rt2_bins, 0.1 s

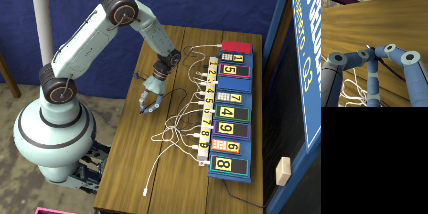R 276 5 65, -50 -41 -77, 59 49 -64, 5, tips 0 -8 144, 11 3 145, -11 3 146. Base. Camera 223 -912 1232, 8 61 -78, 99 -15 -1

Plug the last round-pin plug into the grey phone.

0 136 132 135 128 129 147 255 128 128 128 128 128 128 128 128 128 128 128 128
